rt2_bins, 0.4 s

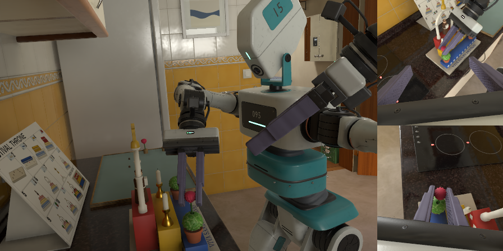R 512 297 152, 33 62 -71, 88 -47 0, 24. L 411 438 310, 50 -59 -64, -76 -64 0, 128. Base. Camera 713 867 450, -34 -92 -22, -93 36 -8

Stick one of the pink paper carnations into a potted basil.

0 125 125 129 146 117 127 207 128 128 128 128 128 128 0 128 128 128
